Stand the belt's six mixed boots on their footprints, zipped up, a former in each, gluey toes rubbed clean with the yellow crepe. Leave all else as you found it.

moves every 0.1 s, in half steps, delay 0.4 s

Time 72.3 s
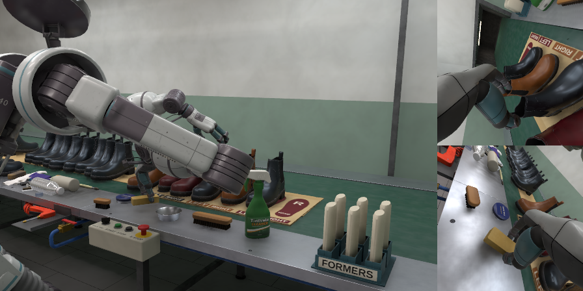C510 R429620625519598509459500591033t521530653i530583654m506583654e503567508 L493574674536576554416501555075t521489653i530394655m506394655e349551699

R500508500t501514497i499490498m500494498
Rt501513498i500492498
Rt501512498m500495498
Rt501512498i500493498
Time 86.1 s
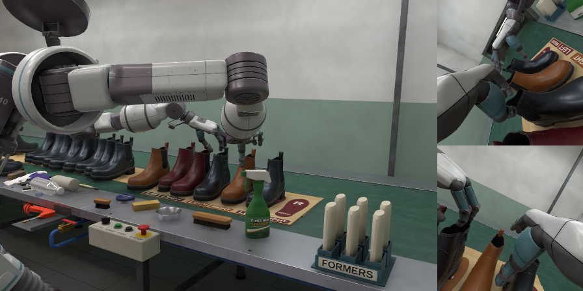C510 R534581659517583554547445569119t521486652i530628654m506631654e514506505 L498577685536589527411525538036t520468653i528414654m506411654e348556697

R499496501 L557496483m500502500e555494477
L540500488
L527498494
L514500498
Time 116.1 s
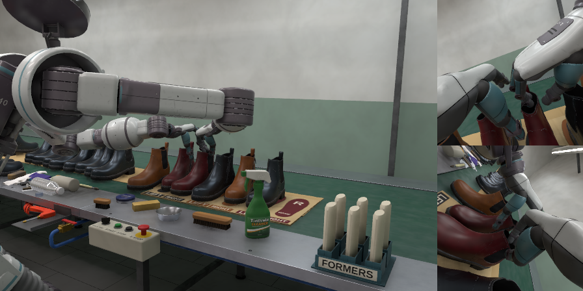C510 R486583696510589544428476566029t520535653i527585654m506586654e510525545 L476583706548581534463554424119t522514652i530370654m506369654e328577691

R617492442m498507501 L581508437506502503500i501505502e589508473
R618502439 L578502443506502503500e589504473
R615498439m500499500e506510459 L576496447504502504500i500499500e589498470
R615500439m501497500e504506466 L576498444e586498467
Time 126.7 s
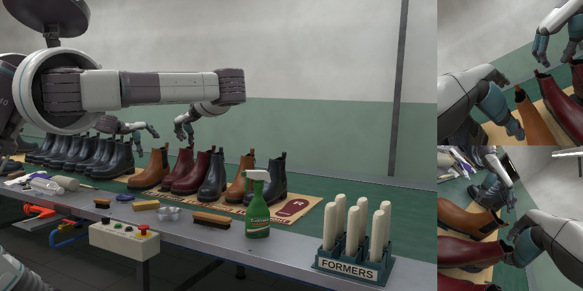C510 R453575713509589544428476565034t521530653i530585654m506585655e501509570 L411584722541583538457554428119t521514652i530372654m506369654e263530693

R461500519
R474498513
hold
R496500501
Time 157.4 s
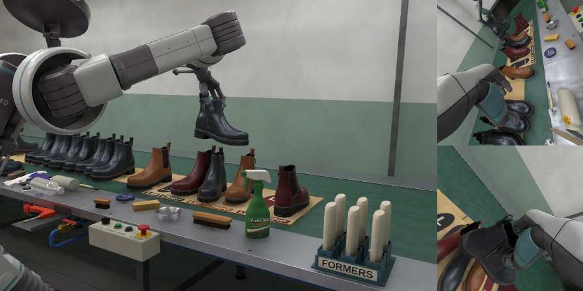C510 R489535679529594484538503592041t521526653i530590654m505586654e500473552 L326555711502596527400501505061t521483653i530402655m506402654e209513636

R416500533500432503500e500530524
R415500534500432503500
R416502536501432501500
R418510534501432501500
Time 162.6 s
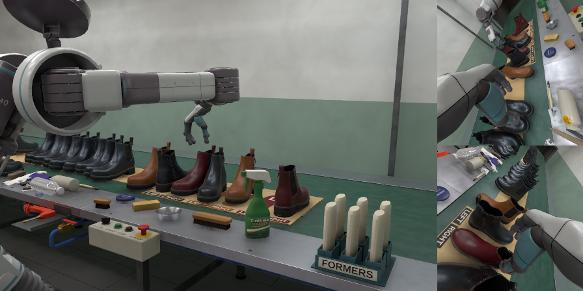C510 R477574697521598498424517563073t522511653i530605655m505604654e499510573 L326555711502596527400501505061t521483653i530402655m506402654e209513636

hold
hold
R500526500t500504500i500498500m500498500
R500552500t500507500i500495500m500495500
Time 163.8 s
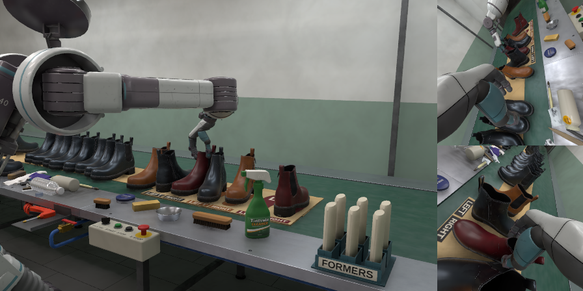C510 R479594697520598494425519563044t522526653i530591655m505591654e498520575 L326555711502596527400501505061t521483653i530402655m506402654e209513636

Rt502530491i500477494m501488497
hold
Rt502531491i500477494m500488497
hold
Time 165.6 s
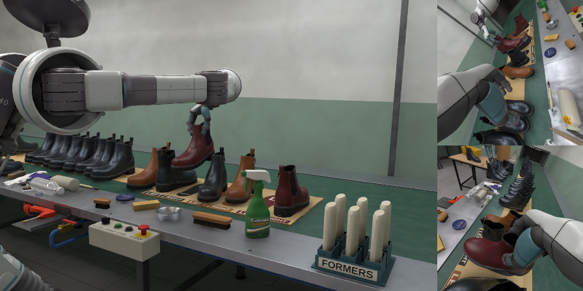C510 R474557694490596474421509561041t522528653i531588654m506591654e491508584 L326555711502596527400501505061t521483653i530402655m506402654e209512636

R558480447501568501500e558474380
R556494449501568501500e550480379 Le503502503
R555496450501568501500e540476380
R553498449500566503500e529472392
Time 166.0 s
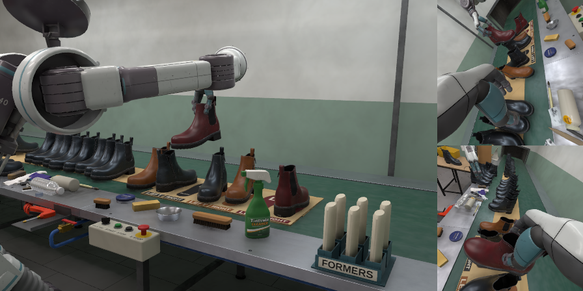C510 R481537688483596477443510582041t521528653i531588654m506591654e501497567 L326555711502596527400501505061t521483653i530402655m506402654e209513636

R553490449501566501500e520464398
R553494449501566501500e513462404
R553498449501568501500t504531491e507462413
R552494450501568501500e501458424
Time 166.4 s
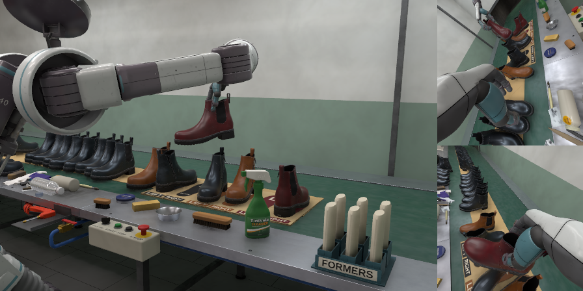C510 R492536678474596488488510599041t521528653i531588654m506591654e509492543 L327555711502596527400501505061t521483653i530402655m506402654e209513636

R551496449500566500500e496458433
R549496450500566500500e493460444
R549498450499566501500e492466453
R550498451499568501500e492470464
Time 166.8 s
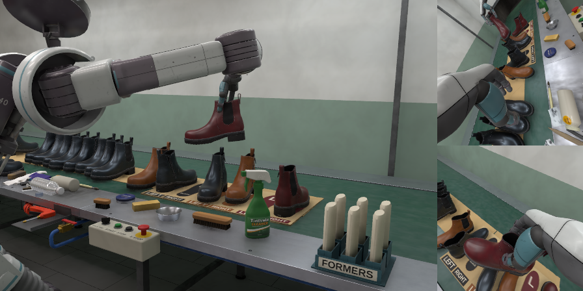C510 R503536668471596502536509593041t522528653i531588654m506591654e510484525 L327555711502596527400501505061t521483653i530402655m506402654e209513636

R550496451500568500500e491472473
R552500450500568500500e491476481
R550500451497568500500e492478491
R549500453497568500500e493480501
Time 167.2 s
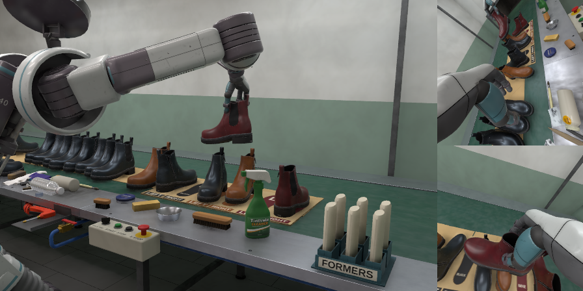C510 R514536658475596515574509566041t522528653i531588654m506591654e508477514 L326555711502596527400501505061t521483653i530402655m506402654e209513636

R547500454497566500500e498494507
R549502453497568500500e504510510
R549510453497568500500e505514517
R549536456499566499500e503510524
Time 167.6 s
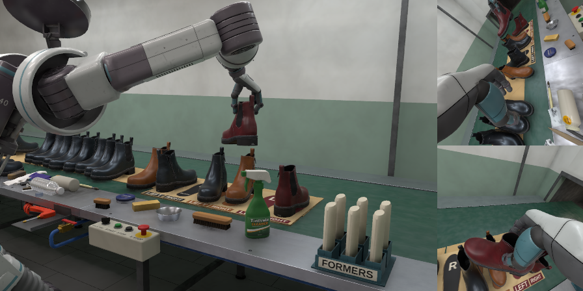C510 R525536648484596525597510524041t522528653i531588654m506591654e507473511 L327555711502596527400501505061t521483653i530402655m506402654e209513636

R544566460499560499500e506518530
R530602470497544500500e510532532
R515622484497526500500e513544529
R505622493e513548526
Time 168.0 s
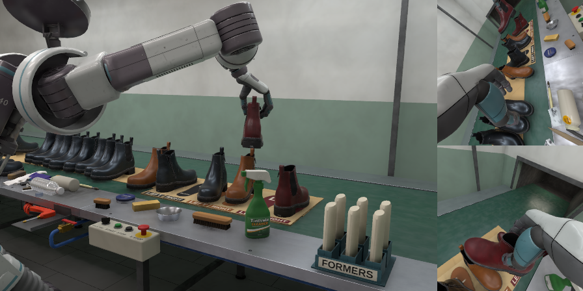C510 R535538638498595530597510476041t522528653i531588654m506591654e508475513 L327555711502596527400501505061t521483653i530402655m506402654e209513636

R500608497e510542520
R499584499e508534515
R496566498e507530510
R499544499e504518507
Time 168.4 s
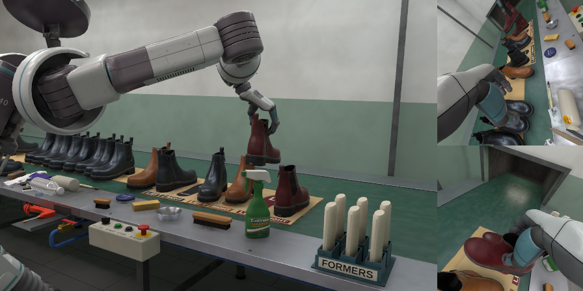C510 R541559633506596528587509451041t522528653i531588654m506591654e510483519 L327555711502596527400501505061t521483653i530402655m506402654e209513636

R499528499
R500510500
R499502499
R499496499
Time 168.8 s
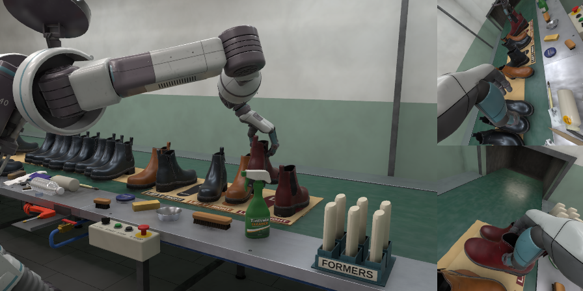C510 R541577633506596528587509451041t522528653i531588654m506590654e511489521 L327555711502596527400501505061t521483653i530402655m506402654e209513636

hold
hold
hold
hold
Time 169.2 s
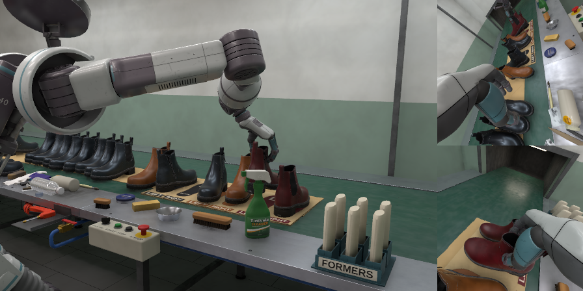C510 R541580633506596528587509451041t522528653i531588654m506590654e512490522 L327555711502596527400501505061t521483653i530402655m506402654e209512636

R499494499
hold
hold
hold
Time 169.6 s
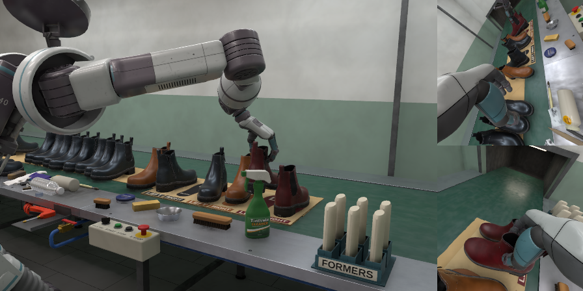C510 R541580633506596528587509451041t522528653i531588654m506590654e512490522 L327555711502596527400501505061t521483653i530402655m506402654e209512636

R504518502509506492500
R507540505515512487500e508544500
R507560502515512487500t505531491i498481495m501488497e511560503
R507562502510508491500e507552507
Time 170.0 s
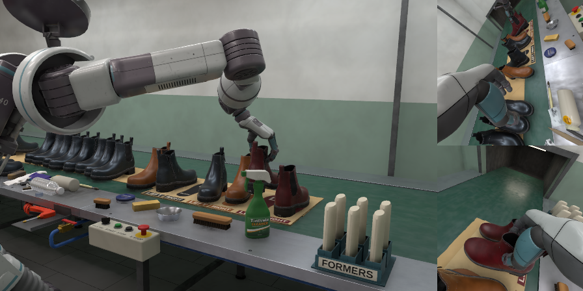C510 R541579633506596528587509451041t522528653i531588654m506590654e512490522 L327555711502596527400501505061t521483653i530402655m506402654e209512636

R503552500506504495500
R499536501
R497522500
R499516499
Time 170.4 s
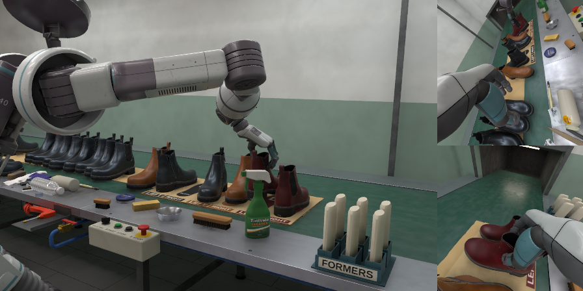C510 R543590634516592535584506445040t523528653i529588654m506590654e513499522 L327555711502596527400501505061t521483653i530402655m506402654e209513636

Rt502532490
R503504500
hold
hold
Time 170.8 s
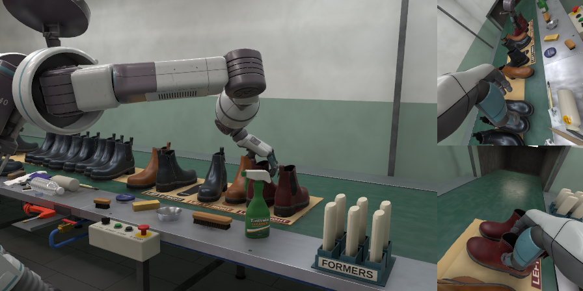C510 R543596634517592535583506445040t524528653i529588654m506589654e514503524 L326555711502596527400501505061t521483653i530402655m506402654e209512636

R501504501t501524494i500486497m500492498
R501502501t500508498i500495499m500497499
R501498501t500499500i500501500m500501500
R501496501
R501492501t501500500i500501500m500501500
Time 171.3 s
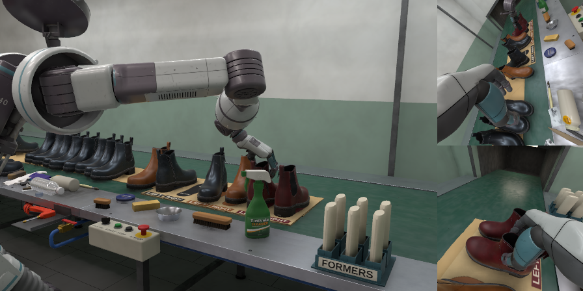C510 R543596634517592536583506445040t524528653i529588654m506589654e514503524 L326555711502596527400501505061t521483653i530402655m506402654e209512636

R500486500i500501500m500501500
R500468500t500498500i500503500m500503500e499482493
R500446500t499493500i500507500m500507500e498470491
R499418501t499490500i501510500m500510500e495458486
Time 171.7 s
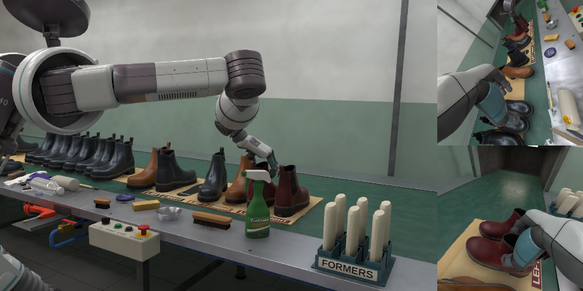C510 R543596634517592536583506445044t523525653i529589654m506591654e514503524 L327555711502596527400501505061t521483653i530402655m506402654e209512636

R495402510496498501500t498489500i501512500m500511500e493454495
R484420547490494507500t499491500e488458541
R469450588483490511500t499495500e482468593
R459478616478488512500e474482626
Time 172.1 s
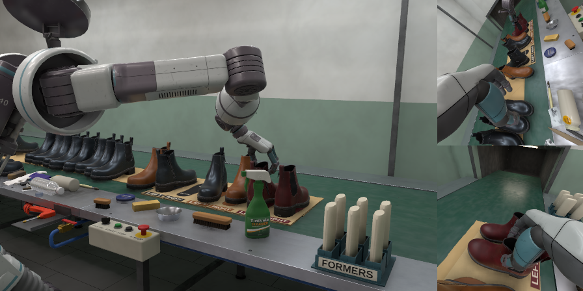C510 R543588634517592536583506445053t523521653i529594654m506596654e513497521 L326555711502596527400501505061t521483653i530402655m506402654e209513636

R458492620477486510500e468494632
R461500609480488510500e464502624
R467498592483490508500e462504610
R474498572487490506500e468508586
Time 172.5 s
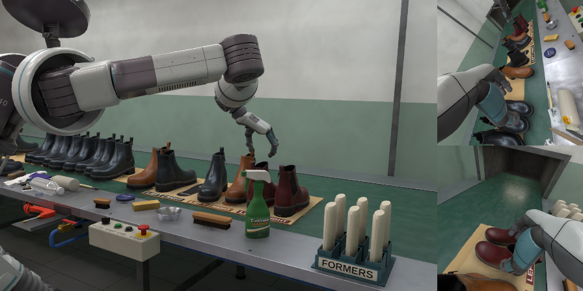C510 R539573645511595529586506449072t522512653i530604654m506605654e510491537 L326555711502596527400500505061t521483653i530402655m506402654e209513636

R477500558490492507500e473510565
R485498543493496504500e478506547
R490500528496496501500e484502533
R495502513
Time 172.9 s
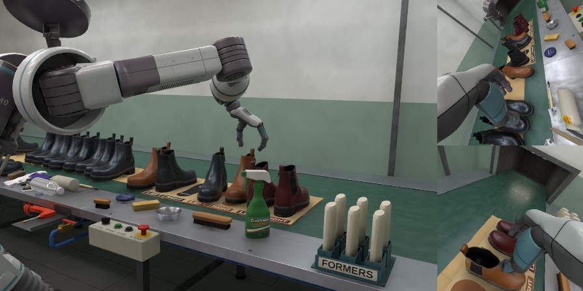C510 R531573666501599515589506455072t522511653i530604654m506605654e503492560 L326555711502596527400500505061t521483653i530402655m506402654e209513636

R500500503500500500500
R501498499
hold
hold
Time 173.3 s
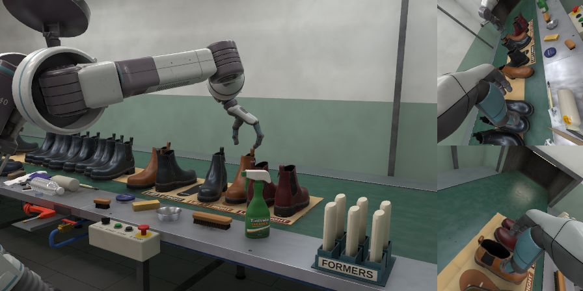C510 R528573674498599510591506458072t522511653i530604654m506605654e500493567 L326555711502596527400501505061t521483653i530402655m506402654e209512636

hold
hold
R501502501
hold
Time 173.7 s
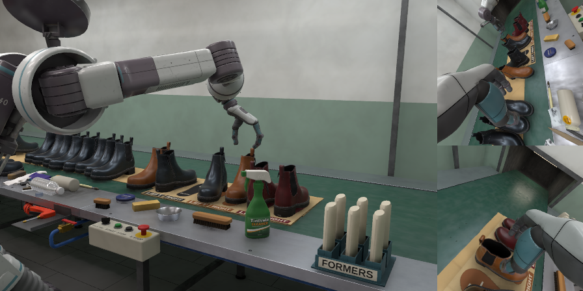C510 R528573674498599510590506458072t521511653i530604654m506605654e500493567 L326555711502596527400501505061t521483653i530402655m506402654e209512636

hold
hold
R499524499t500504500i500497500m500499500
R499552499t500507500i500494500m500495500
R500578497t500510500i500491500m500492500e502538511
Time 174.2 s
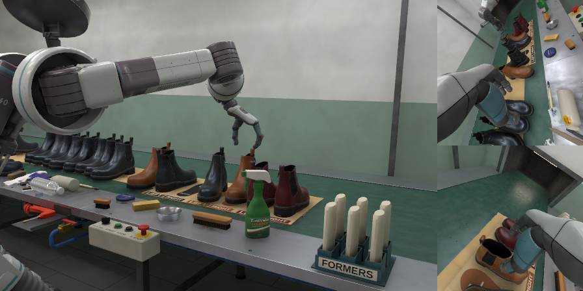C510 R528573675498599510590506458072t521511653i530604654m506605654e500493568 L326555711502596527400501505061t521483653i530402655m506402654e209512636

R501584501t500511500i500490500m500489500e499536511
R500578500500498500500t500510500i500489500m500489500
R499560501t500509500i500489500m500489500
R499544499t500508500i500502500m500490500
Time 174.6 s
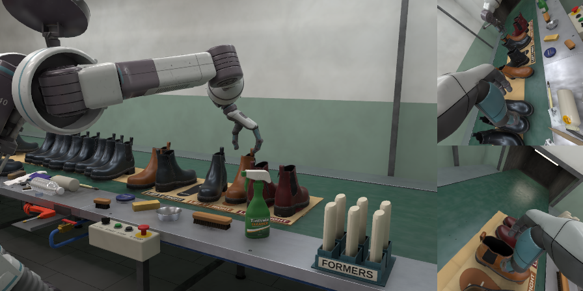C510 R528582674498599510590506458061t522518653i530598654m506601654e500497569 L326555711502596527400501505061t521483653i530402655m506402654e209513636

R499532499t501509498i500494499m500500499
R500520500t502521495i500485497m500499498
Rt503531491i500477495m501494497
hold
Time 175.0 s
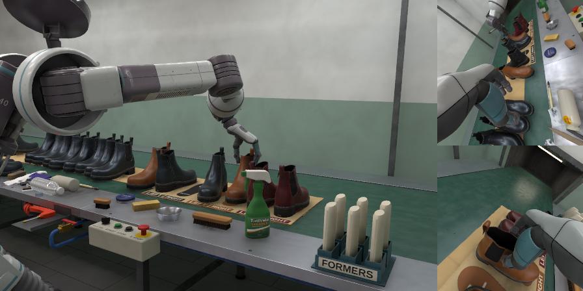C510 R528595674498599510591506458045t521524653i530592655m506587654e500504570 L326555711502596527400501505061t521483653i530402655m506402654e209513636

Rt503532491i500475494m500491498
Rm500491498
hold
R503504500497500503500
R501490499487500506500
R499470496474500510500
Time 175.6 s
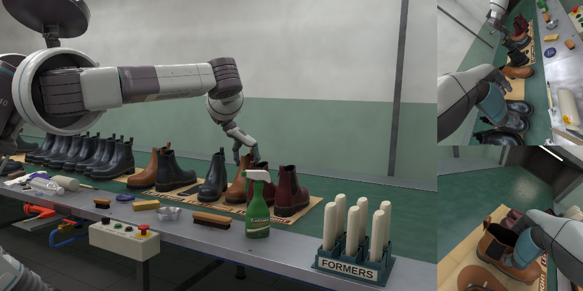C510 R527597674498599510591506458043t521527653i530592654m506588653e500505570 L326555711502596527400501505061t521483653i530402655m506402654e209513636

R495442491460500512500e462474553
R491414490451500515500e449468568
R489384494463500512500e456454553
R492364497478500506500e473444524
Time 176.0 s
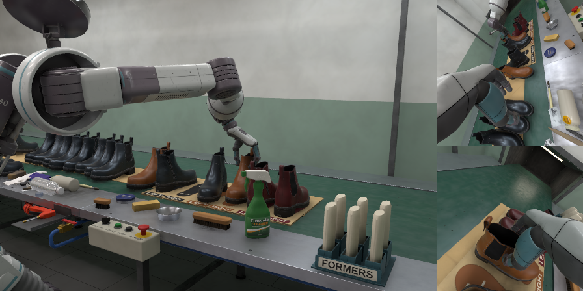C510 R527595673494600501590506457042t521527653i531592654m506588653e498505574 L327555711502596527400500505061t521483653i530402655m506402654e209513636

R499352499491498502500e484432504
R502356496e486428491
R499358496499490501500e489424485
R496364496499478501500t505531491i498476494e494424476
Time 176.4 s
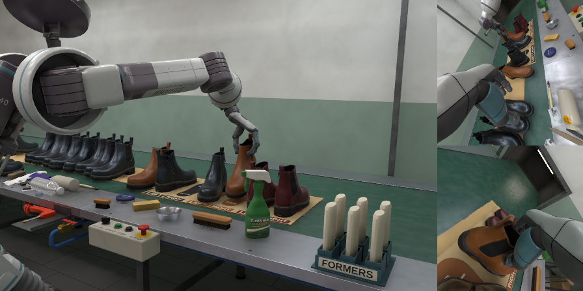C510 R525575671486596478590503456041t521527653i531591654m506587653e491496583 L326555712502596527400501505061t521483653i530402655m506402654e209513636

R493392493497460500500e506434456
R492422488500444500500e520440436
R491460484499434501500e529456422
R492482483499434501500e532470419
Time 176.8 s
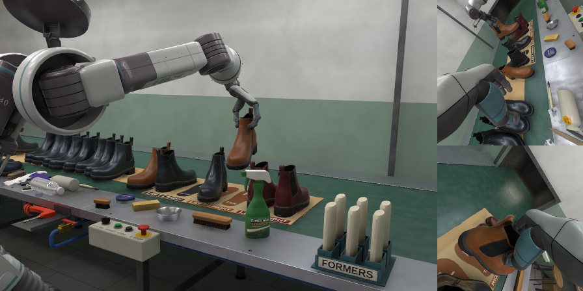C510 R525546670487596475593503463041t521527653i531592654m506587653e489481579 L327555711502596527400501505061t521483653i530402655m506402654e209513636

R491496484499434501500e535486420
R491498484501432501500e538494417
R489498483501432501500e535496414
R491494481501434501500
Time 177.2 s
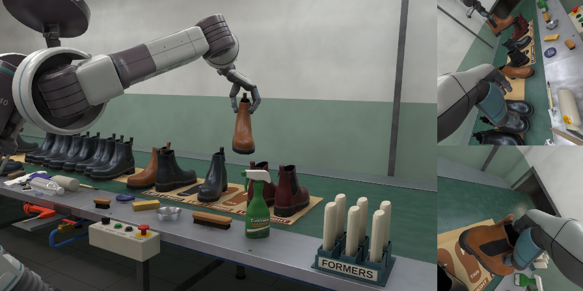C510 R524536667499596471600503506041t523527653i530592654m506586653e494472565 L326555711502596527400501505061t521483653i530402655m506402654e209513636

R488496481500434503500
R491498481500434503500e531518421
R491500481500432503500e528520421
R492498483501432501500e526526422
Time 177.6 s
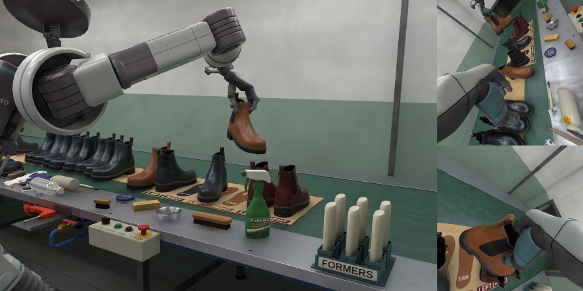C510 R523535664512596474586503552041t523527653i530592654m506586653e501471548 L327555711502596527400501505061t521483653i530402655m506402654e209513636

R492500480501434501500t502531491m501494498e523530427
R492500480501434501500e521536434
R492500480500434503500e518536440
R494500481500434503500e515534448
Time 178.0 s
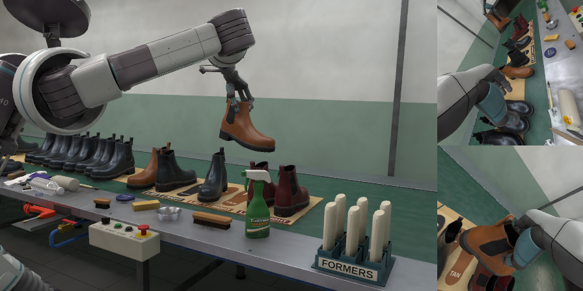C510 R521535661523596482552504586041t523527653i530592654m506586653e506475532 L327555711502596527400501505061t521483653i530402655m506402654e209513636

R497500481500434503500e515542457
R497500481501432501500e514546468
R497502481501432501500e512546478
R497502481500434503500e509540486
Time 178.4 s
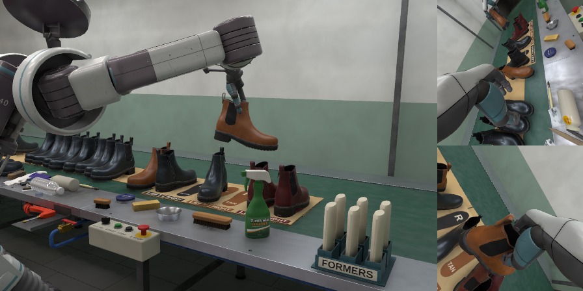C510 R520536657528596494507505600041t522527653i530592654m506587653e510482520 L327555711502596527400501505061t521483653i530402655m506402654e209513636

R498504480500434503500e509542498
R497510481499434501500e508544509
R495538483499436501500e509550516
R495568486499440501500e506552519
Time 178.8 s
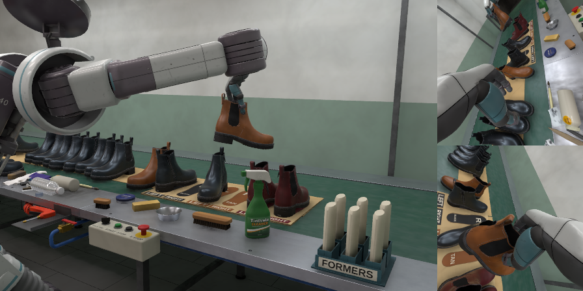C510 R519536654527596508459504591041t522527653i530592654m506587653e512491514 L327555711502596527400501505061t521483653i530402655m506402654e209513636

R498606489499456501500e506560513
R500620494499476501500e505562509
R499626496499490501500e504556504
R499602499e502542496
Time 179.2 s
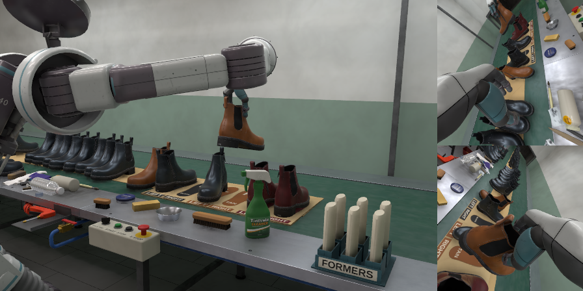C510 R518543650521596519423504563041t522527653i530592654m506587653e514500516 L326555711502596527400501505061t521483653i530402655m506402654e209512636

R497584497e501534499
R499566499e500528497
R500542500
R499528499
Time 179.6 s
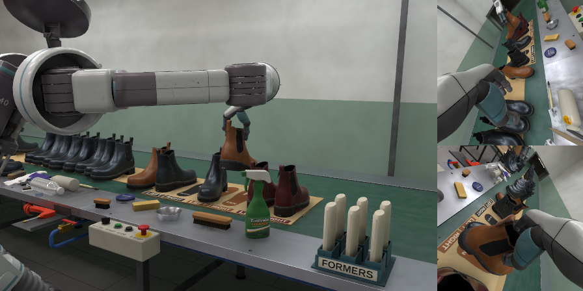C510 R518567650517596521416503554041t522527653i530592654m506587654e515512517 L327555711502596527400501505061t521483653i530402655m506402654e209513636

R499514499
hold
hold
hold
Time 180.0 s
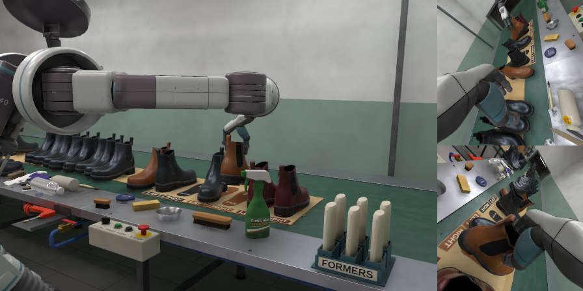C510 R518579650517596520416503554041t522527653i530592654m506587654e515516518 L327555711502596527400501505061t521483653i530402655m506402654e209512636

hold
hold
R497506497512500495500
R497520494522500491500
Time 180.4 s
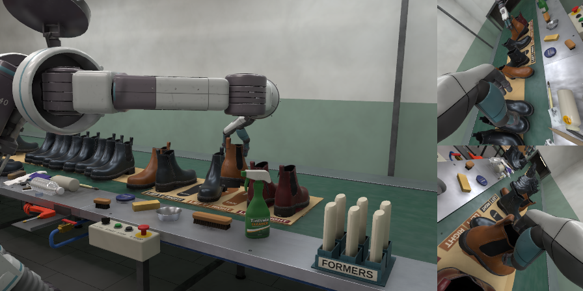C510 R518579650517596521416503554041t522527653i530592654m506587654e515517517 L327555711502596527400501505061t521483653i530402655m506402654e209513636

R496536490530498489500
R495542491532498487500e497536440
R495550491523498490500e498532462
R496548496e498524483
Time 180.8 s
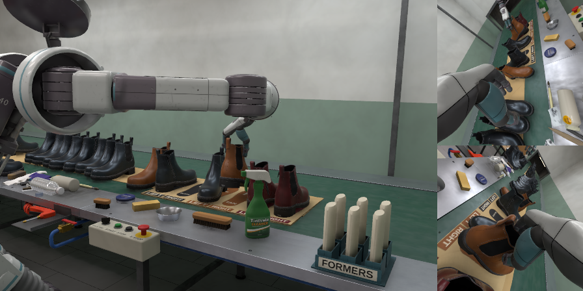C510 R518581650520594527416502554041t522527653i530592654m506587654e515519513 L327555711502596527400501505061t521483653i530402655m506402654e209513636

R499540499504500499500e499522499
R499526501e499514499
R500516500e499510499
R500514497e499510499
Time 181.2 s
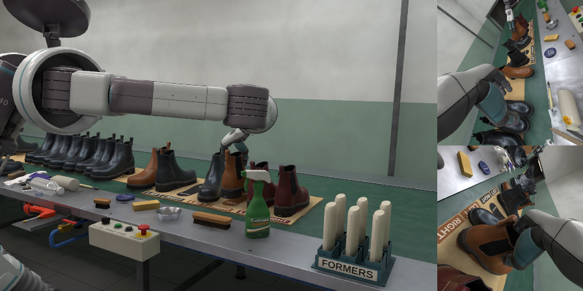C510 R517591649526588541416500554041t522527653i530592654m506587654e514525506 L327555711502596527400501505061t521483653i530402655m506402654e209513636

Re500504500
R500506500
R501504501
hold
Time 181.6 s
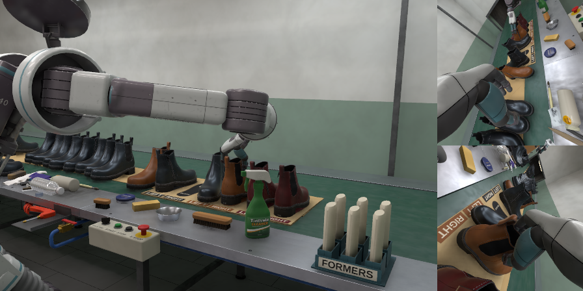C510 R517595649526587542416499554041t522527653i530592654m506587653e514528505 L326555711502596527400501505061t521483653i530402655m506402654e209513636

R503506503t501523494i500481496m500495499
R503504503t500508499i500494499m500498500
Rt500499500i500501500m500501500
R501500501
R501498501i500501500m500501500
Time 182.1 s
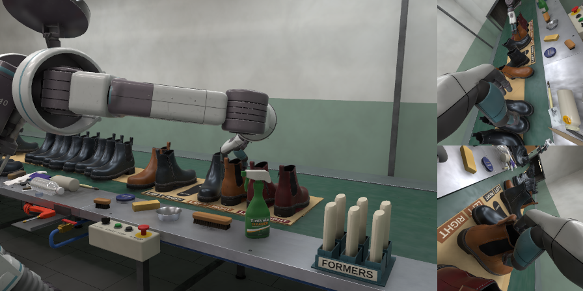C510 R517595649526587542416499554041t522527653i530592654m506587653e514528505 L326555711502596527400501505061t521483653i530402655m506402654e209513636

R500494500t500499500m500501500
R500486500t500498500i500503500m500503500
R499464499t500492500i500507500m500508500
R499438501t499490500i500510500m500511500e503468500
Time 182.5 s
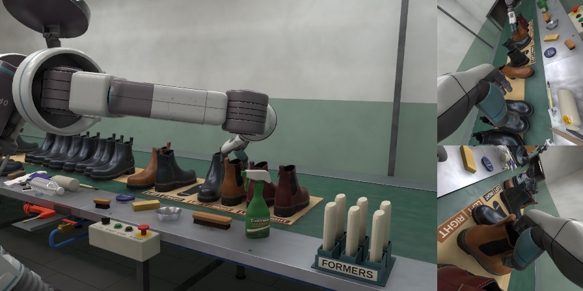C510 R517596649526587542416499554045t522525653i530593654m506588654e514528505 L326555711502596527400501505061t521483653i530402655m506402654e209513636

R494406508497498503500t499489500i500511500m500512501e504454510
R483392523491494502500t499492500i500507500m500509501e504450534
R459422559478488506500i500502500e501456594
R436464593467482508500i500499500e494464657
